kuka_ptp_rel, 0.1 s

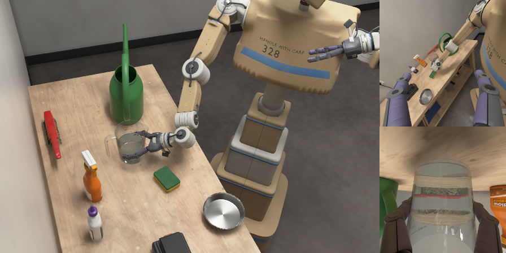R joints 53 11 -73 31 5 -85 21, 542 -459 940, 20 -88 -44, 98 22 0, 101, tips 0 -61 148, 0 56 148. L joints 93 48 -26 140 -68 26 -164, 261 84 1381, 18 -87 -46, -93 0 -37, 126, tips 0 75 146, 0 -74 147. Torso joints 623. Camera 1405 29 2075, -67 -20 -71, -37 93 9

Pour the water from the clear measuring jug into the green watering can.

R: PTP_REL {A1 -0.87, A2 3.69, A3 -1.18, A4 7.52, A5 0.50, A6 -1.63, A7 -0.60}
R: GRIP(85.3)
R: SET_thumb({thumb_x 0.0, thumb_y 1.6, thumb_z -0.5})
R: SET_index({index_x 0.0, index_y -1.5, index_z -0.5})
L: PTP_REL {A1 0.04, A2 0.03, A3 0.07, A4 0.12, A5 0.04, A6 0.04, A7 0.15}
